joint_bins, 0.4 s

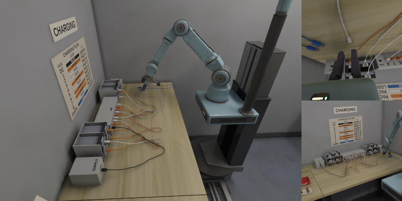R joints 28 42 14 112 -9 8 -18, 588 -141 73, 37 2 -93, -6 100 0, 18. Torso joints 527. Base. Camera 555 1024 707, -1 -84 -54, -100 3 -2

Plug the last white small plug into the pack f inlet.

126 137 127 122 127 125 127 65 128 128 128 128
